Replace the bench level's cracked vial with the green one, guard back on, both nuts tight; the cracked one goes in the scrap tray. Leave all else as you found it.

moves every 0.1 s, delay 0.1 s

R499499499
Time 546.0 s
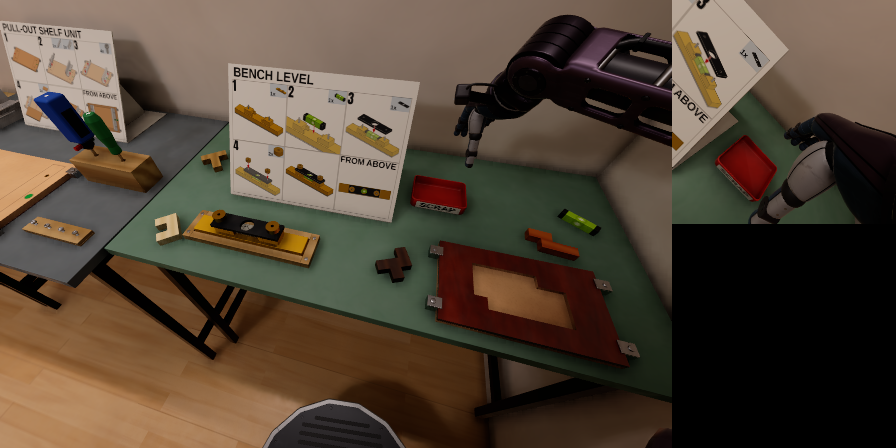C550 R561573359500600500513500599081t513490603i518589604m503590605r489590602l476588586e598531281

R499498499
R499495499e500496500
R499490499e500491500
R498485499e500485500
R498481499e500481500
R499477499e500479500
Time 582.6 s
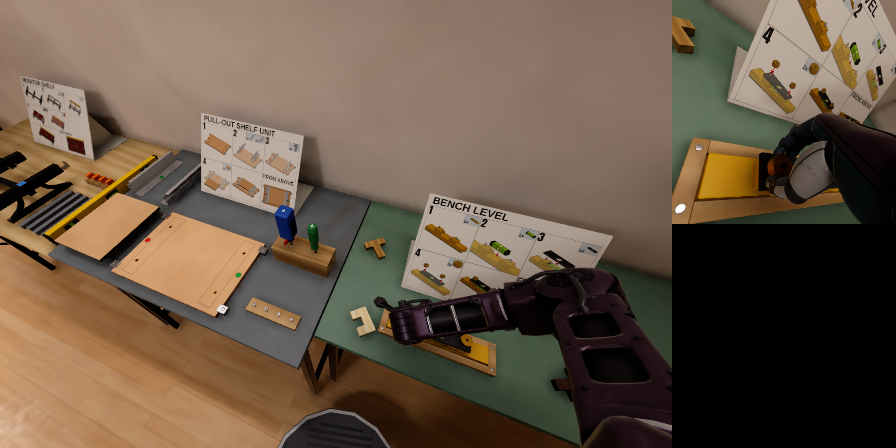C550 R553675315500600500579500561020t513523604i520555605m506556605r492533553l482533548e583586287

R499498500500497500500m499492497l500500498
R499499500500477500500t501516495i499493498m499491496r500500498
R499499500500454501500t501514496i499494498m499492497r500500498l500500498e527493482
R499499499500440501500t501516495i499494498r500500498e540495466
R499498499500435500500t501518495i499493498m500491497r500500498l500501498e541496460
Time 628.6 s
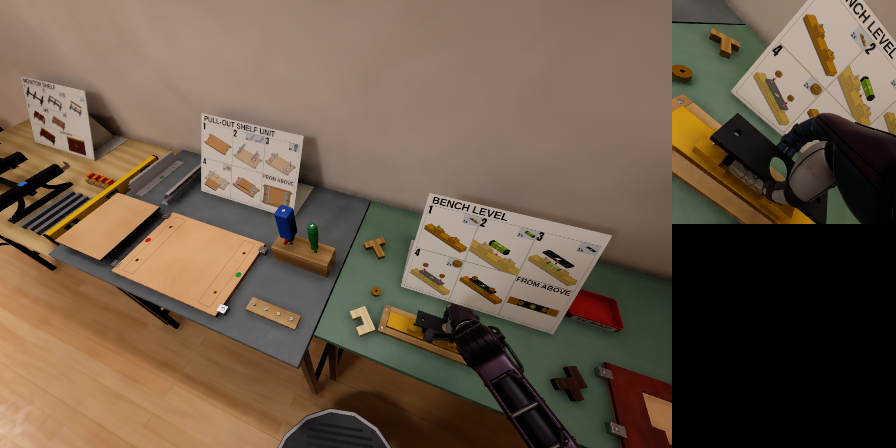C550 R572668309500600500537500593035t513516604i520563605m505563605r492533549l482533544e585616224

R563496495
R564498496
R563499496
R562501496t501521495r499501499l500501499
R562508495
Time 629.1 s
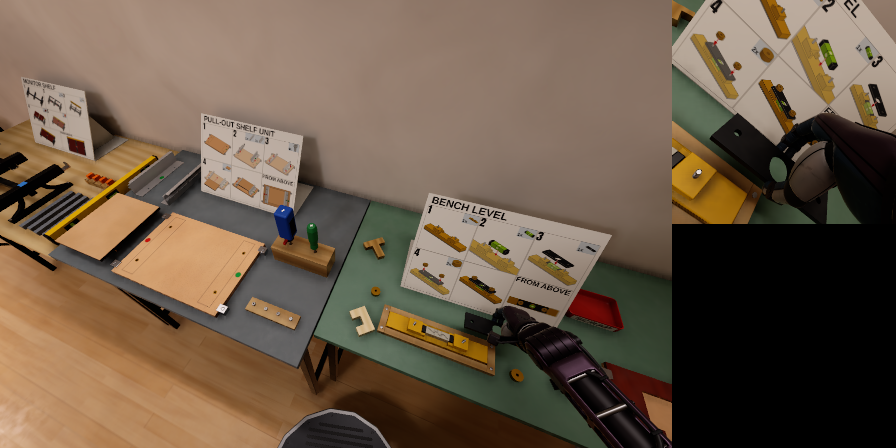C550 R606668307500600500536500593035t513516604i520563605m505563605r492535548l482535543e603599222

R555519496
R540534497
R523541498
R508536499
R500526500
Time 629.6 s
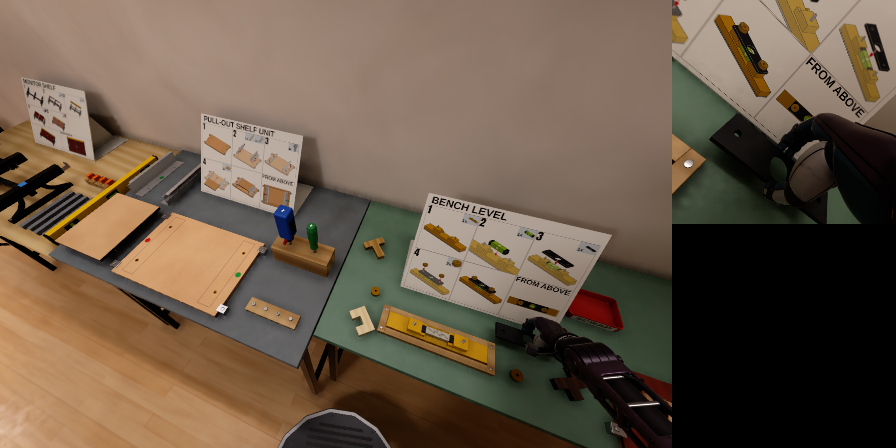C550 R624682305500600500536500593035t512516604i520563605m505564605r491535547l482535543e602600231

R498517500
R498512500t501513498i500493499m500494499r500501500
R498507500t500502500i500499500m500499500r500501500
R498504500t500498500i500502500m500502500r500499500
Rt500497500i500504500m500504500r500499500
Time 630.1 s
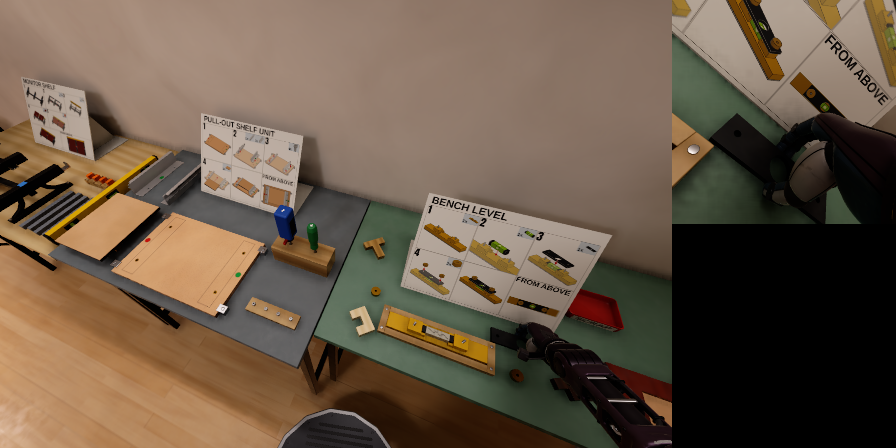C550 R624688305500600500536500593037t512514605i520564606m506564605r491536547l482535543e600603234

Rt500493500i500508500m500508500r500499501l500499501
Rt500492500i500508500m500508500r500498502
Rt501493500i500507500m500507500r500499505l500498504
Rt501503500i500498500m500498500r500500508l501498507
R498493500i500491500m500496500
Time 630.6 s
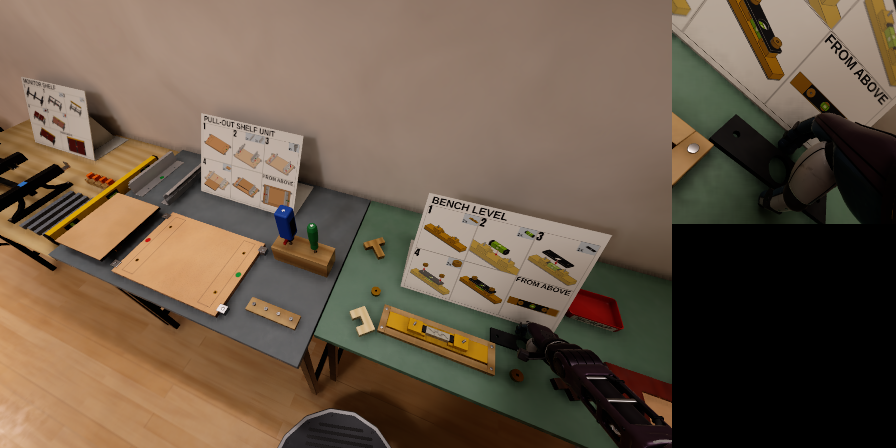C550 R624688305500600500536500593053t512507605i520572606m506572605r492533550l482533545e600603234

R498484500i500490500m500490500
R494469500t500505500i500495500m500495500r500500501
R487459501i500497500m500495500
R473460502t500504500
R458469503t500501500i500498500m500499500
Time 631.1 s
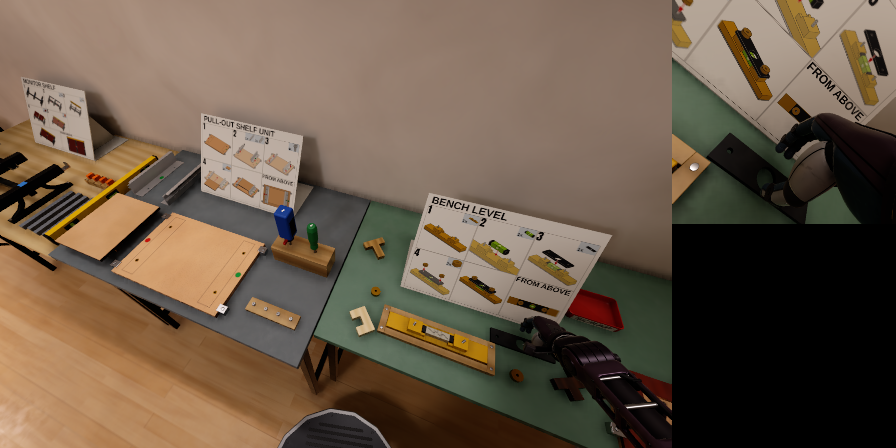C550 R621676306501600500537500593036t513514605i520562606m505563605r492534556l482532550e603599228

R447483504t500510498i499494499m500495499r500500498l500501499
R443493504t500503500i500499500m500498500r500500499
R442499505t500501500i500501500m500499500r500500501l500501500e480522497
R441501505r500500501l500500501e478523500
R441501505t500498500m500501500
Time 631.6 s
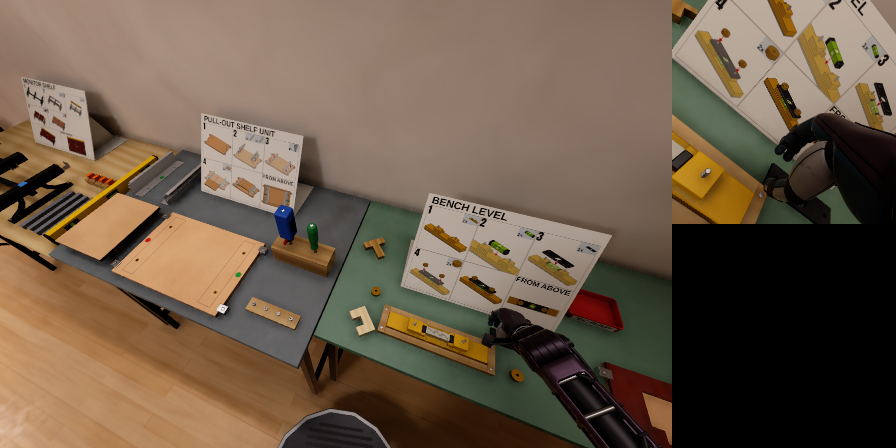C550 R595670307501600500537500593029t513519604i520560605m505560605r492534555l482533550e598604222

R442501504
R449500504m500501500
R459500503
R470500503
R479501502
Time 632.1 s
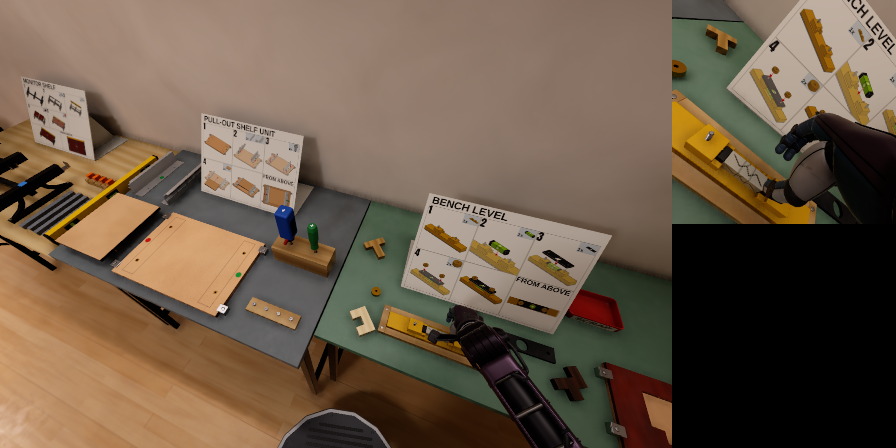C550 R570670309501600500537500593032t513517604i520561605m506562605r492534556l482533550e584617224

R488500501
R495500500
hold
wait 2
R499512501
R499523501
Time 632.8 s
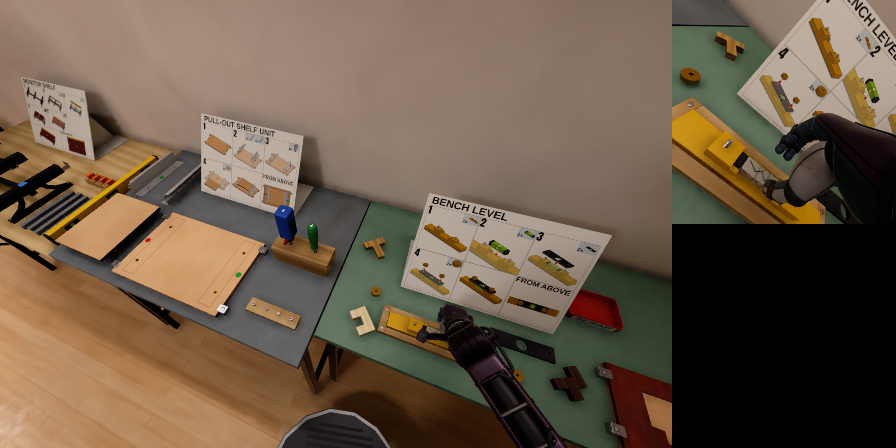C550 R567670309500600500536500593032t513517604i520561605m506562605r492534556l482533550e581618224

R499525500
R499519500t500506500i500494500m500494500
R499513500t500512500i500488500m500488500
R499509500
R499506500t500505499i500497499m500498499l500500499
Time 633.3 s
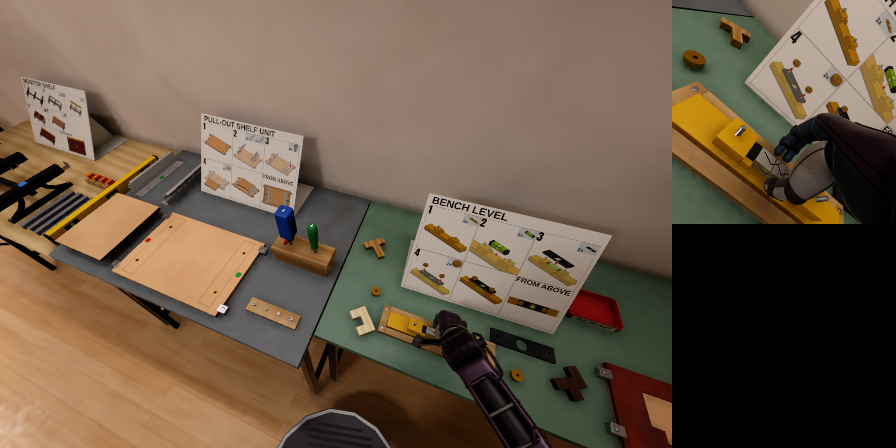C550 R567680310500600500536500593017t513524604i520554606m506554605r492534556l482533550e578620225

R499504500t501511496i499495497m499496497r500500498l500500498
Rt502520492i498491496m499493496
Ri498490497m499491497r500500497l501500498
Rt502519493l501501498
Ri499490497r500500498
Rr500500498l500500498
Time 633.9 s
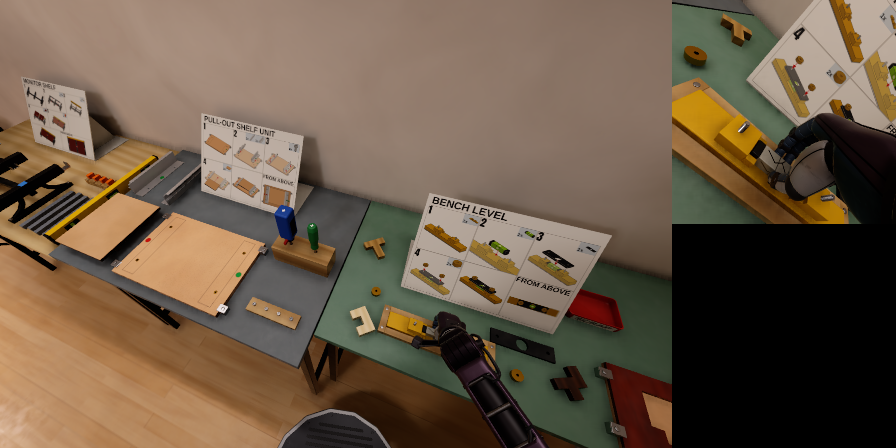C550 R567681310500600500536500593013t512527604i519552605m505553604r492534552l482534547e578620225

R500499500r500500498l500500498
R500496500
R499493500r500500498l500500498
R499491500
R499489500
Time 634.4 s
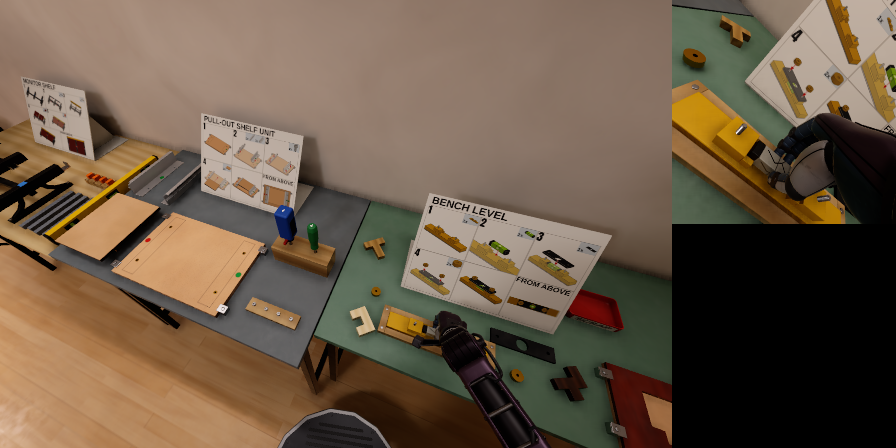C550 R567680309500600500536500593013t512527604i520552605m505553605r492534550l482534545e578620225

R499488500r500501498l500501499
R499486500
R499485500500499500500e509495500
R499483499500498500500e512493500
R498479498500497500500
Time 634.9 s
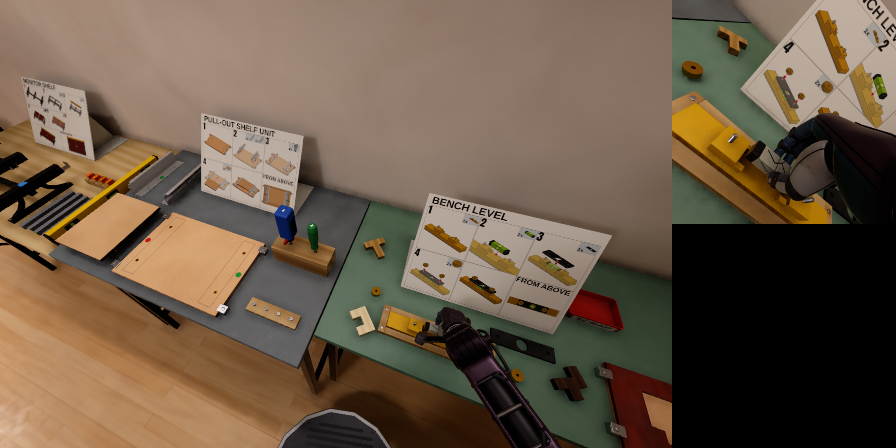C550 R567673309500600500536500593013t512527604i520552605m505553605r492535548l482535544e581619224

R497480495500496500500
R495486492500495500500
R496493492500496500500
R497497495
hold
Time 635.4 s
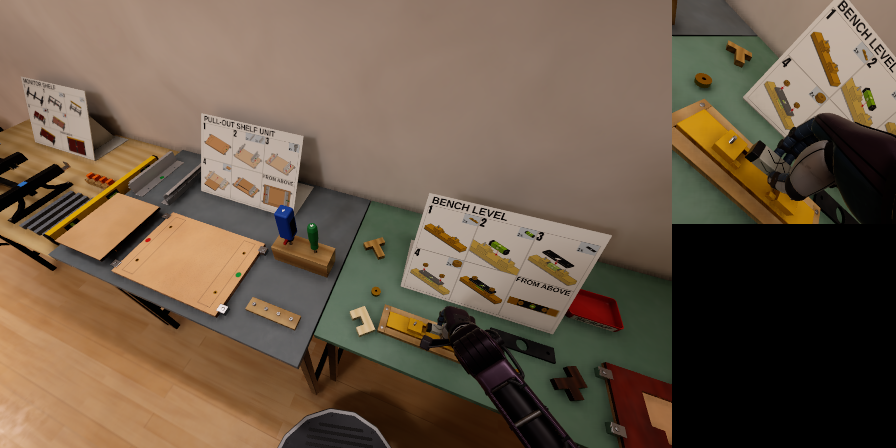C550 R566666306500600500530500596013t512527604i520552605m505553605r492535548l482535544e586615222

hold
hold
B500498500
B502493499
B504486498
B505479496
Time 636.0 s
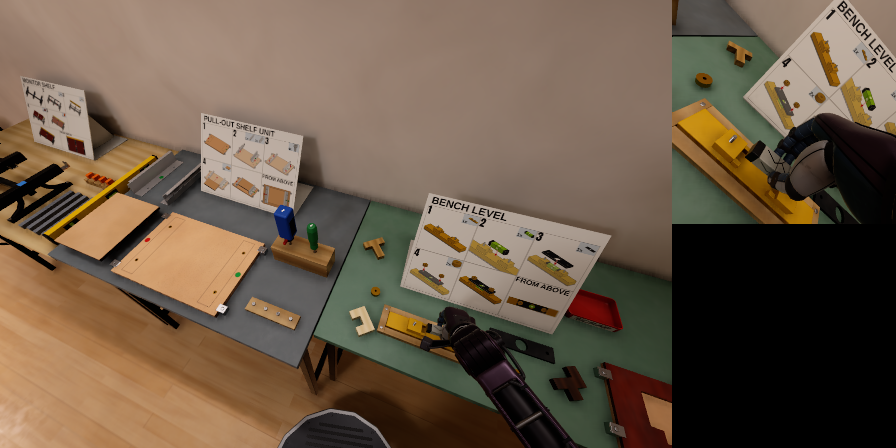C550 R566666306500600500530500596013t512527604i520552605m505553605r492535548l482535544e588615222

B506471495
B508464495
B510458494
B511453492
B512449492
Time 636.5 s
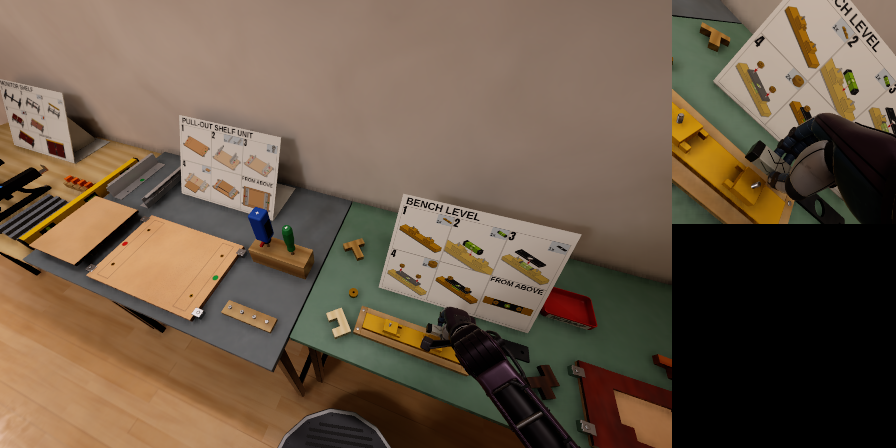C550 R566666306500600500530500596013t512527604i520552605m505553605r492535548l482535544e589615222

B513444491
B514441491
B514439490
B514439490
B514439490
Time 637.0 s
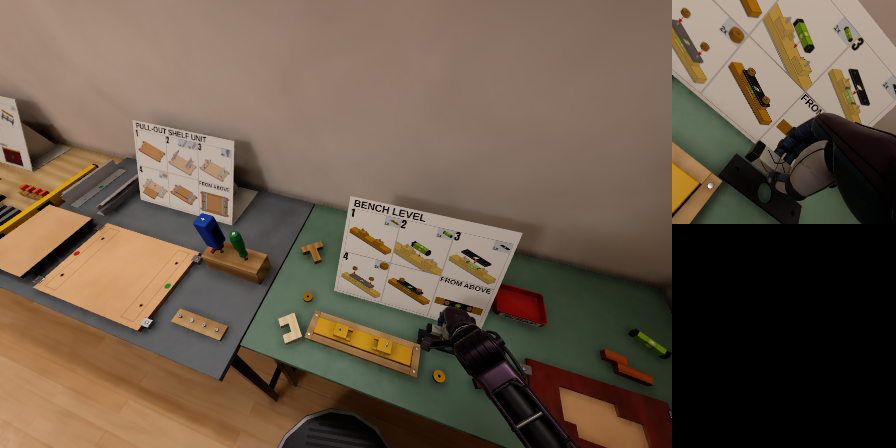C550 R566666306500600500530500596013t512527604i520552605m505553605r492535548l482535544e589615222

B514439491
B513441491
B513443491
B513447492
B512450492
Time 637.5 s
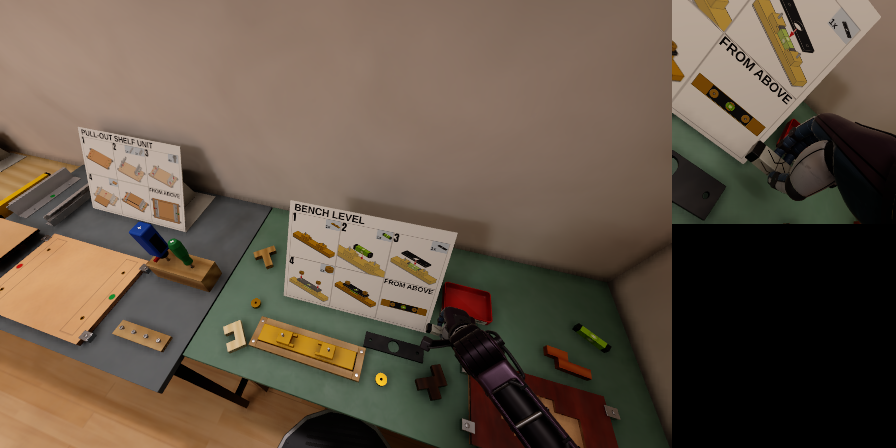C550 R565666306500600500530500596013t512527604i520552605m505553605r492535548l482535544e585615222

B510456493
B509462494
B508468495
R498499500 B506475496
B504483497
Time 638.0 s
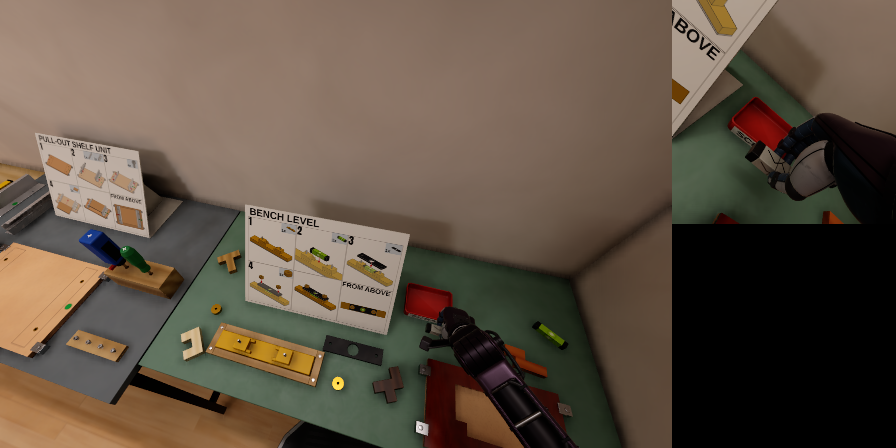C550 R565666306500600500530500596013t512527604i520552605m505553605r492535548l482535544e585615222

B502490498
hold
hold
hold
hold
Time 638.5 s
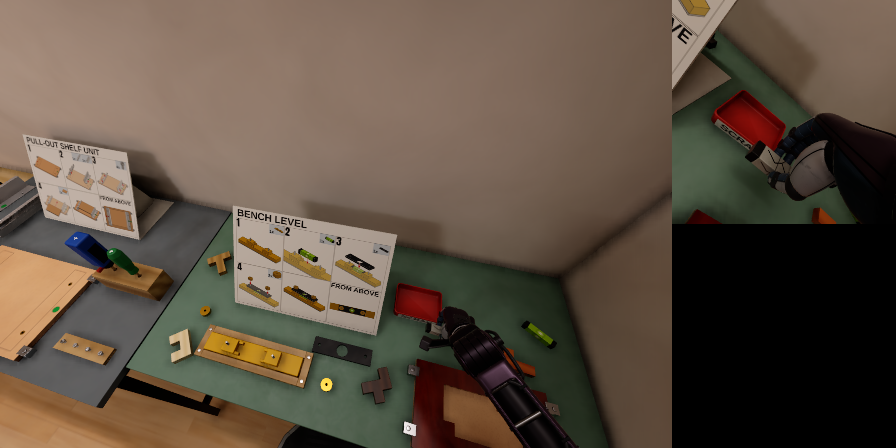C550 R565666306500600500530500596013t512527604i520552605m505553605r492535548l482535544e586615222

hold
R497503519500497500500
R493506538500493500500
R491512551500491500500
R492519553500491500500
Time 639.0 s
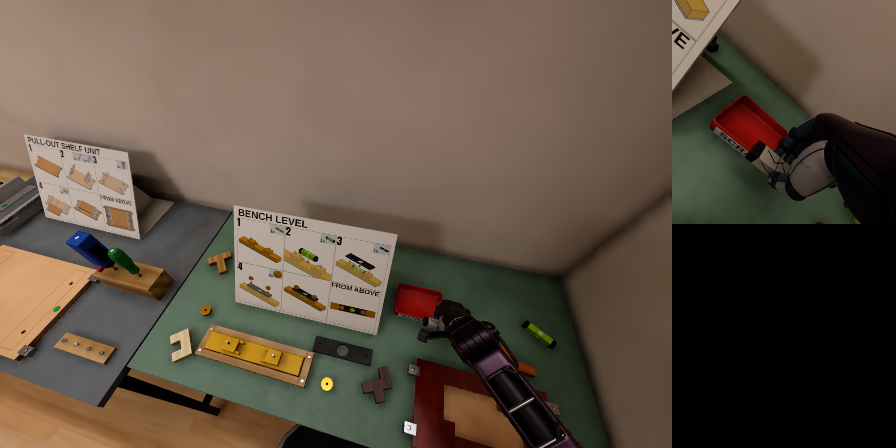C550 R564668316500600500524500597013t512527604i520552605m505553605r492535548l482535544e583617233

R494528542500491500500
R495534528500491500500
R497531513501492500500
R498524505501494500500
R499516500
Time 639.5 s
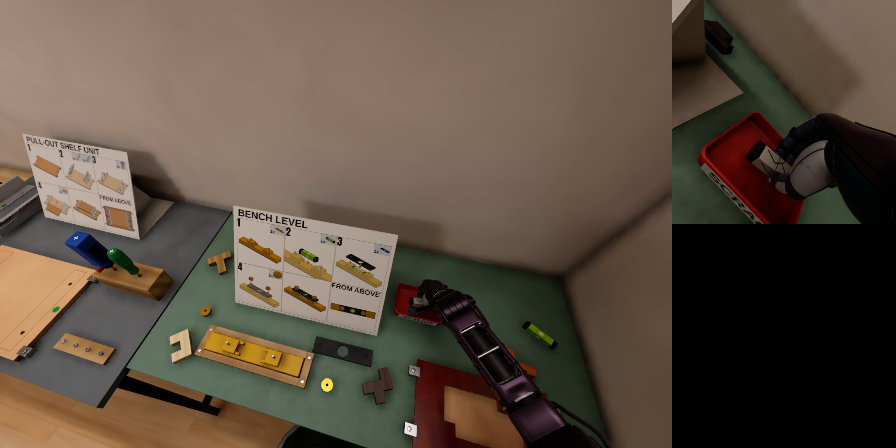C550 R562681331500600500511500599013t512527604i520552605m505553605r492535548l482535544e578619245

R499511499t501514495i498492497m500494497r500501500l500500499
R499507499t500505499i499497499m500498499l500500499
R499505500t500499500i500501500m500501500r500499500l500500501
Rt500497500i501503500m500503500r500499500l500500501
Rt500495500i501505500m500505500
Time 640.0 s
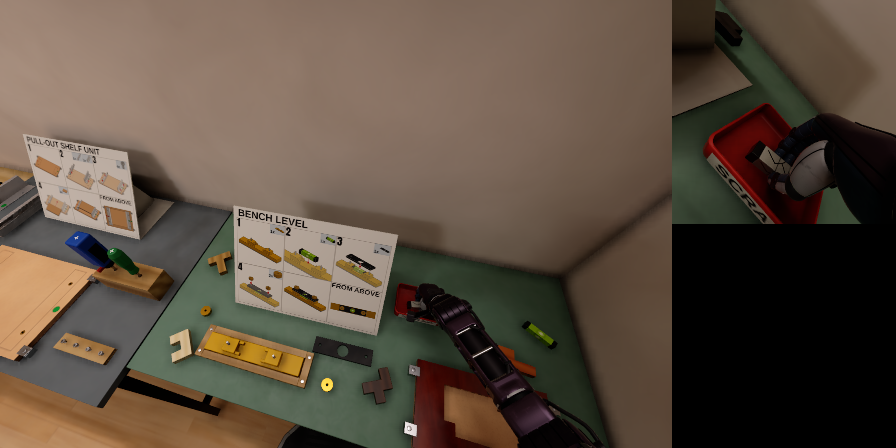C550 R562686331500600500508500600016t512525604i520553605m505554605r492535548l482535543e577619247

Rt501494500i500506500m500506500r500500503l500500501
Rl501498503
Rr499501504l500499503
R499494499500499500500t500497500i500503500m500502500r500500504
R499485499r500499504l500500501
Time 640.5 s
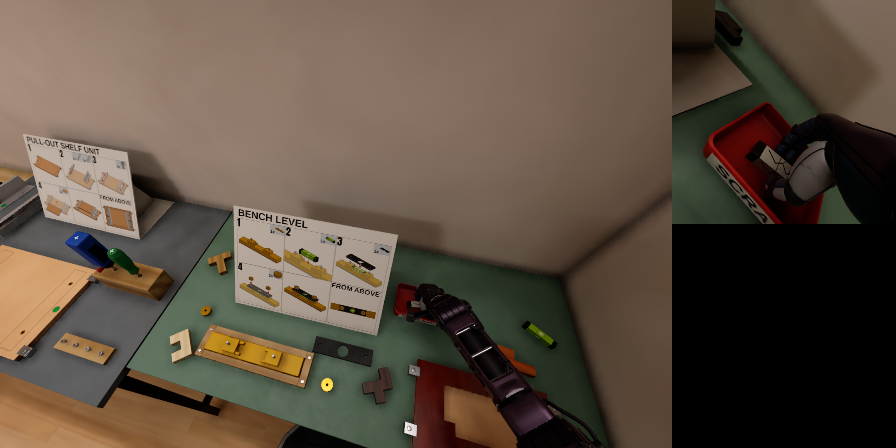C550 R562686331500600500508500600028t513519604i520560605m505560605r492535551l482533546e577619247

R504474498500502500500l500500501
R511466497500507500500r500500502
R526468493500511500500l500500501
R543478488500514500500l501499503
R556489485500515500500e525485483
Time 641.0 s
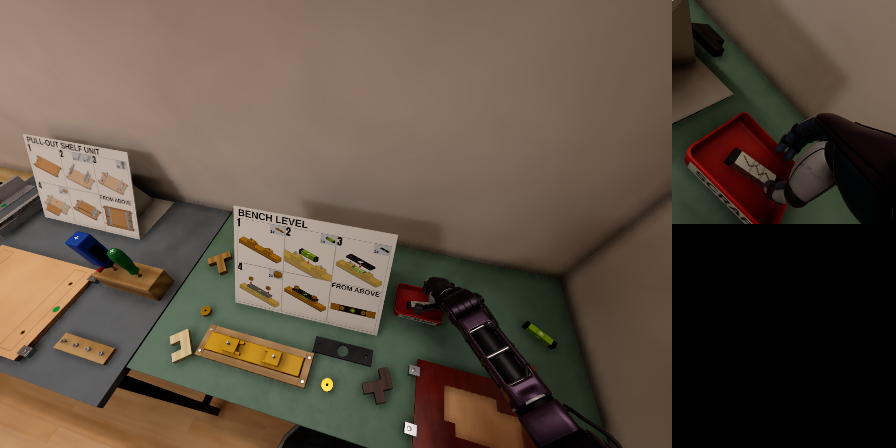C550 R567674330500600500515500599032t513517604i520562605m505561605r492534555l481533548e582617243

R561496484500514500500
R562499484499514499500
R561499484500514499500
R561499484500515500500
R561500484500515500500
